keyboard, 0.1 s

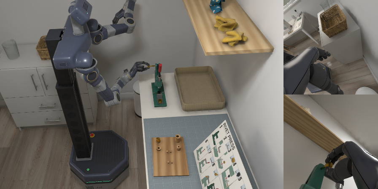R 5 1153 1644, 100 -4 5, -4 -100 0, 8, tips 15 34 124, 24 55 125, 6 59 126, -10 43 56, -22 41 51. L -212 1072 2180, 5 99 13, 97 -7 22, 96, tips 15 12 123, 21 -106 124, 4 -106 125, -13 -107 122, -28 -104 102. Base. Camera 1359, -2 65 76, 100 3 0

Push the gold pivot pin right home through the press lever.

R> d2 x8
